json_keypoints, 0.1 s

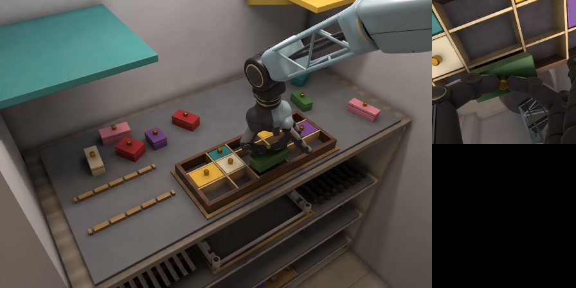R 664 -58 103, -3 -14 -99, -63 -77 13, 9, tips 0 -18 157, 30 99 175, 0 14 160, -30 103 173. Camera 316 611 793, 46 -58 -67, -78 -63 0
{"arm": {"points": [667.3, -40.7, 222.1, 672.6, -46.7, 101.6, 654.5, -68.7, 105.3], "thumb": [0.0, -18.2, 156.8], "index": [30.3, 99.4, 174.9], "middle": [0.0, 13.7, 159.6], "ring": [-30.3, 103.2, 173.3]}}

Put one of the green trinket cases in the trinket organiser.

{"arm": {"points": [665.4, -39.7, 220.4, 668.3, -49.4, 100.4, 655.7, -64.6, 103.0], "thumb": [0.0, -8.2, 152.3], "index": [30.3, 99.2, 175.0], "middle": [0.0, -3.7, 149.7], "ring": [-30.3, 107.9, 170.3]}}
